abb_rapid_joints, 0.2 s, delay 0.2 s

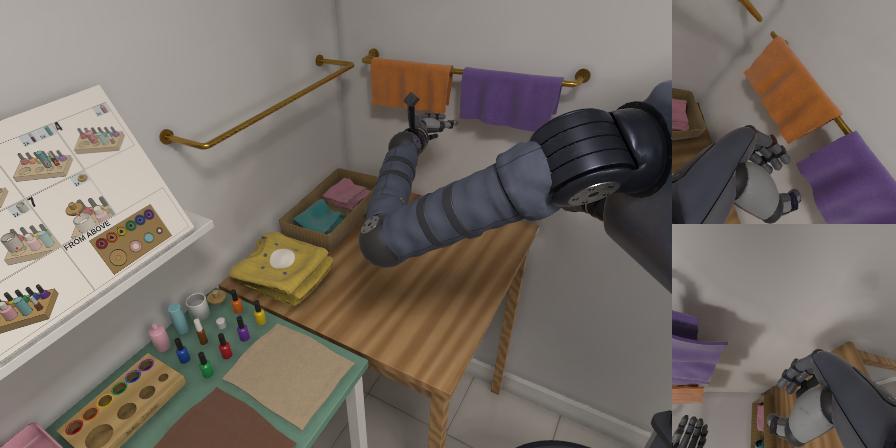R joints -13 -1 -26 113 -28 -26 137, 498 -3 241, 67 74 7, 68 -57 -47, 35, tips 15 22 124, 21 72 125, 4 71 125, -13 71 122, -28 74 109. L joints 32 46 -34 92 87 -20 59, 654 182 357, 28 -95 -12, -95 -30 13, 34, tips 15 -22 124, 21 -71 125, 4 -71 125, -12 -72 122, -28 -74 109. Torso joints 847. Base. Camera -428 602 858, 81 -8 -58, -16 -98 -8
T_ROB_R: MoveAbsJ [-13.1,-1.0,-26.3,112.7,-28.0,-26.1,136.6], vmax, fine, tool0;
T_ROB_R: g_MoveTo 34.6;
T_ROB_R: Set_thumb [15.0,21.9,124.4];
T_ROB_R: Set_index [20.8,71.7,125.5];
T_ROB_R: Set_middle [3.7,71.2,125.3];
T_ROB_R: Set_ring [-12.9,71.3,121.8];
T_ROB_R: Set_little [-27.9,73.8,108.9];
T_ROB_L: MoveAbsJ [31.9,45.6,-34.0,92.2,86.5,-20.4,58.6], vmax, fine, tool0;
T_ROB_L: g_MoveTo 33.7;
T_ROB_L: Set_thumb [15.0,-22.3,124.1];
T_ROB_L: Set_index [20.8,-71.0,125.2];
T_ROB_L: Set_middle [3.7,-70.9,125.0];
T_ROB_L: Set_ring [-12.4,-71.8,121.9];
T_ROB_L: Set_little [-28.0,-73.7,108.9];
Set_torso [847.2];
Set_base [0.0,0.0,0.0];

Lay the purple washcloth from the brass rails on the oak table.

T_ROB_R: MoveAbsJ [-9.5,-1.4,-27.0,118.2,-37.7,-38.7,139.6], vmax, fine, tool0;
T_ROB_R: Set_thumb [15.1,21.7,124.4];
T_ROB_R: Set_index [20.7,71.8,125.5];
T_ROB_R: Set_middle [3.8,71.8,124.8];
T_ROB_L: MoveAbsJ [35.3,41.9,-35.7,88.2,84.5,-21.1,59.0], vmax, fine, tool0;
T_ROB_L: Set_thumb [15.2,-22.2,124.1];
T_ROB_L: Set_little [-28.0,-73.9,108.9];
